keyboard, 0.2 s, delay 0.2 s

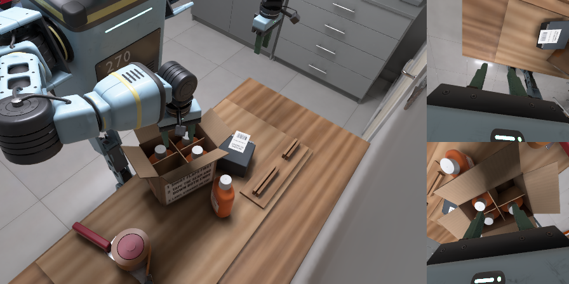R -46 661 527, 0 100 0, -93 0 -37, 61. L 218 609 920, 0 100 -1, -61 0 -79, 44. Base. Camera 938, 6 78 62, 100 -8 0

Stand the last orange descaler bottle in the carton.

R> d37 s17 q13 z13
